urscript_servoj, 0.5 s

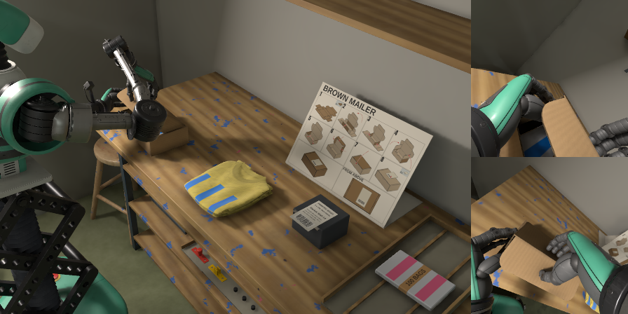R joints 77 19 -67 102 46 -104 76, 493 13 170, -16 4 -99, 98 -14 -17, 49, tips 15 17 124, 21 80 125, 4 81 125, -12 77 122, -27 79 109. L joints 21 33 -52 118 -51 -73 168, 529 108 128, 91 -40 -10, -40 -92 3, 2, tips 14 -35 125, 20 -51 125, 4 -52 125, -13 -51 121, -28 -51 109. Torso joints 245. Base. Camera -390 -1398 1060, 56 59 -58, 72 -69 0
servoj([1.3511, 0.3350, -1.1629, 1.7760, 0.8076, -1.8119, 1.3338]) # right
rq_move(125) # right
set_thumb([0.015, 0.017, 0.124]) # right
set_index([0.021, 0.080, 0.125]) # right
set_middle([0.004, 0.081, 0.125]) # right
set_ring([-0.012, 0.077, 0.122]) # right
set_little([-0.027, 0.079, 0.109]) # right
servoj([0.3578, 0.5772, -0.9129, 2.0601, -0.8834, -1.2730, 2.9259]) # left
rq_move(250) # left
set_thumb([0.014, -0.035, 0.125]) # left
set_index([0.020, -0.051, 0.125]) # left
set_middle([0.004, -0.052, 0.125]) # left
set_ring([-0.013, -0.051, 0.121]) # left
set_little([-0.028, -0.051, 0.109]) # left
set_torso([0.245])
set_base([0.000, 0.000, 0.0000])

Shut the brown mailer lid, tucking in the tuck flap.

servoj([1.3459, 0.3366, -1.1642, 1.7741, 0.8109, -1.8090, 1.3329]) # right
rq_move(121) # right
set_thumb([0.015, 0.015, 0.124]) # right
set_index([0.021, 0.081, 0.125]) # right
servoj([0.3601, 0.5751, -0.9122, 2.0600, -0.8802, -1.2723, 2.9230]) # left
rq_move(152) # left
set_thumb([0.016, -0.014, 0.123]) # left
set_index([0.020, -0.072, 0.125]) # left
set_middle([0.004, -0.071, 0.125]) # left
set_ring([-0.013, -0.068, 0.121]) # left
set_little([-0.028, -0.070, 0.109]) # left
set_base([0.000, 0.000, -0.0001])
